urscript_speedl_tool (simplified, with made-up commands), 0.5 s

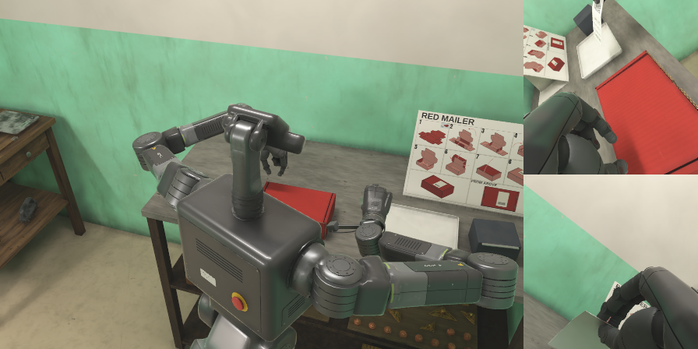R 298 914 1095, 21 61 76, 16 -79 59, 0, tips 15 40 123, 24 50 124, 6 52 124, -10 43 56, -22 42 51. L 18 954 1291, 0 100 0, -96 0 28, 11, tips 15 -28 125, 15 -65 126, 7 -44 74, -10 -40 66, -22 -39 59. Base. Camera 1944, -2 60 80, 100 3 0

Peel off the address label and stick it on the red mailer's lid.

right: speedl(in_tool([0.219, 0.031, 0.039, 0.01, -0.02, 0.01]), a=5)
right: rq_move(255)
right: set_thumb([0.000, 0.000, 0.000])
right: set_index([0.000, 0.000, 0.000])
right: set_middle([0.000, 0.000, 0.000])
right: set_ring([0.000, 0.000, 0.000])
right: set_little([0.000, 0.000, 0.000])
left: speedl(in_tool([-0.001, 0.001, 0.000, 0.00, 0.00, 0.00]), a=5)
left: rq_move(225)
left: set_thumb([0.000, 0.000, 0.000])
left: set_index([0.000, 0.000, 0.000])
left: set_middle([0.000, 0.000, 0.000])
left: set_ring([0.000, 0.000, 0.000])
left: set_little([0.000, 0.000, 0.000])
set_base([0.000, 0.000, 0.000])
